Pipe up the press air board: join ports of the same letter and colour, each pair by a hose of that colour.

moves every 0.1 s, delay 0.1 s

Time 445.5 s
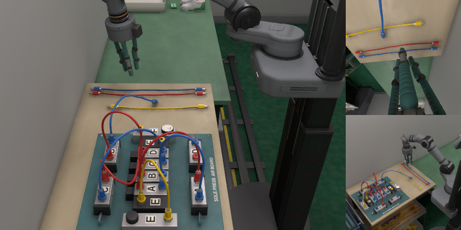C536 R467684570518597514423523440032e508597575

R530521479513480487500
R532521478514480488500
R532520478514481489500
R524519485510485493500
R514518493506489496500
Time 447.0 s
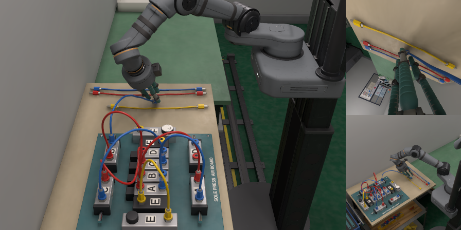C536 R485704559526584548460554426032e507609550

R501509501499501500468
R501505501
R500502502500500500500
R500501501
R500501501
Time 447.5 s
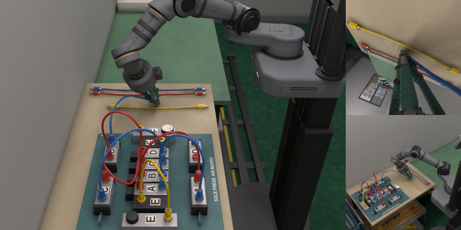C536 R485706559527584547459554426019e506610550

R501501501
hold
R500498500
R500495499
R500489497
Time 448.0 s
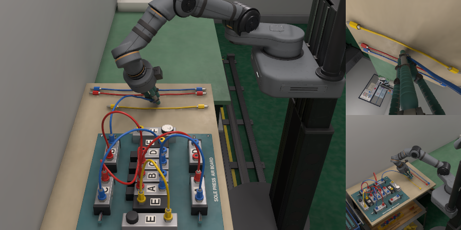C536 R486706559527584547459554426017e507610550

R500483496
R500479495
R501480495
R501487497
hold
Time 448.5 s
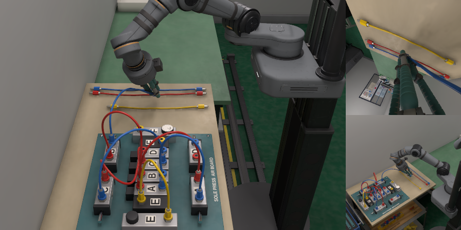C536 R486697557526584547459554426017e509605550

hold
hold
hold
hold
hold
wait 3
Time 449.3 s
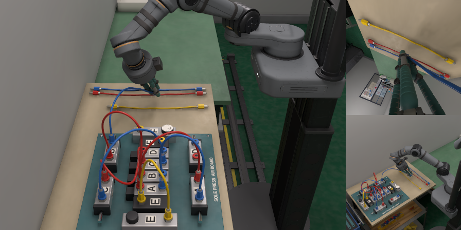C536 R486696557527584547459554426017e509605550

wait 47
R503497491499501501500
R507494479498503502500
R512490466497505502500e510496490
R516487458496506503500e513495488
R517486455495506503500
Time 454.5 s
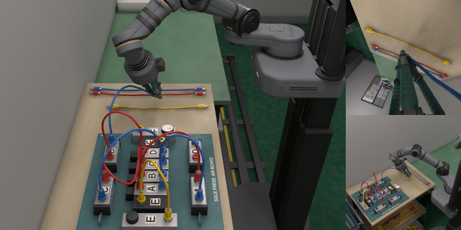C536 R488694549526586544455551427017e511603547

R518485453495507503500
R518485453495507503500
R517486453495507503500
R518486453495507503500
R517486453495506504500
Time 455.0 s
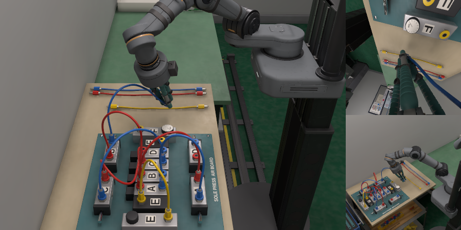C536 R498685521525592532442540430017e520599536

R516486453495506505500
R514487452494506506500
R509487451492506508500
R504487451490504510500e515499491
R499488451487503512500
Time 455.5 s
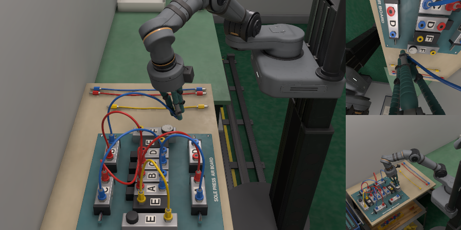C536 R505678497518596521431527433017e527597528

R493489452486502514500
R488490453484502515500
R484492454483501517500
R482496456483500518500
R483501460484500517500
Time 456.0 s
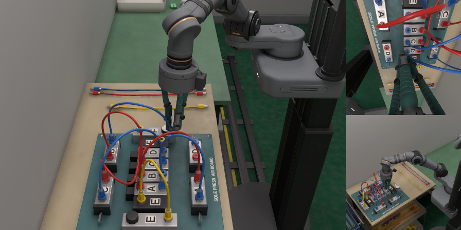C536 R501673471492600495426491434017e534596527

R489513472488501513500
R494524486492501508500
R497528495495500505500
R498528500498500503500
R499525502499501502500e501515502
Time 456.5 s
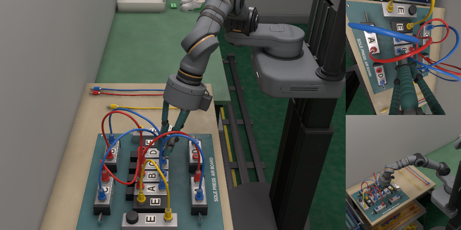C536 R496682458471593477430463439017e539602528

R499521501
R499513501499500501500
hold
hold
hold
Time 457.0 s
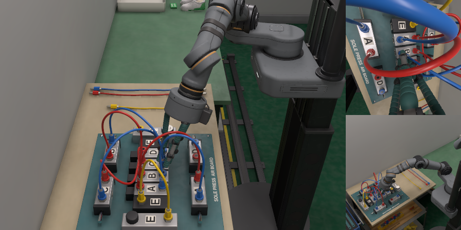C536 R496690458469592476430461440017e539606529

hold
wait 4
R500504500
R500507500
R500509500
R500508500
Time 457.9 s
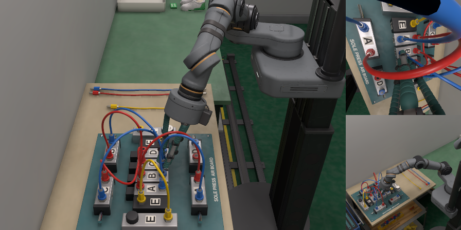C536 R496691458469592476430461440017e539606528

R500508501
R501509501501500499500
R501517502502500498500
R501523503503501497500
R502522504504501497500
